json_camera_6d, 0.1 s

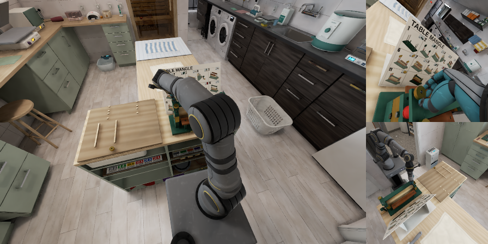R -41 -130 704, 1 61 79, 47 -70 54, 13, tips 9 24 103, 16 54 104, 4 45 102. Base. Head -13 52. Camera 685, 0 -62 -79
{"arm": {"position": [-0.041, -0.130, 0.704], "rotation": [-0.881, -0.367, 0.298, 0.473, -0.698, 0.538], "gripper": 0.013, "thumb": [0.009, 0.024, 0.103], "index": [0.016, 0.054, 0.104], "middle": [0.004, 0.045, 0.102]}, "base": [0.000, 0.000, 0.000], "head": [-0.229, 0.906]}

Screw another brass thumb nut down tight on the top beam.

{"arm": {"position": [-0.043, -0.130, 0.704], "rotation": [-0.884, -0.366, 0.292, 0.468, -0.699, 0.541], "gripper": 0.023, "thumb": [0.013, 0.018, 0.104], "index": [0.017, 0.062, 0.105], "middle": [0.004, 0.056, 0.104]}, "base": [0.000, 0.000, 0.000], "head": [-0.230, 0.906]}
